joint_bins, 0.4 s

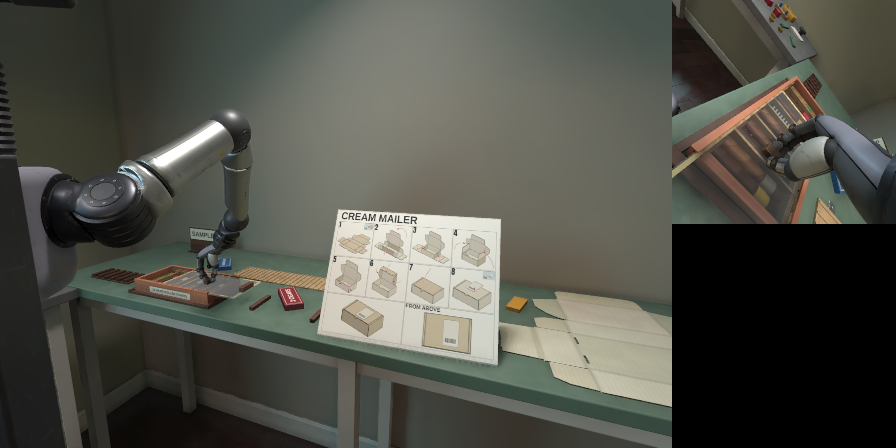R joints 135 35 0 103 22 -29 -108, 461 -213 50, -5 -2 -100, 45 89 -4, 8, tips 13 29 104, 20 49 105, 6 49 106, -8 36 47. Torso joints 793. Base. Camera -548 -441 411, 97 -14 -20, -14 -99 1

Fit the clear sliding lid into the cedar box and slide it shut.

114 108 147 117 137 133 141 0 127 128 128 128 129 128 128 128 128 128 128 128 127 128 128 128
